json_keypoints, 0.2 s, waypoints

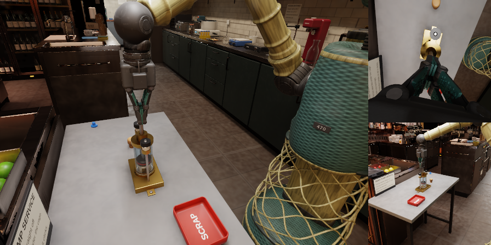R 828 -246 234, 0 -1 -100, -94 33 -1, 0. Base. Camera 1037 231 496, -53 -70 -48, -81 59 3
{"arm": {"points": [828.3, -243.9, 353.8, 837.8, -248.9, 233.9, 819.0, -242.3, 233.8]}, "base": [0.0, 0.0, 0.000]}

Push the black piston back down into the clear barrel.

{"arm": {"points": [828.5, -246.2, 347.9, 838.1, -250.6, 227.9, 819.0, -243.8, 227.9]}}
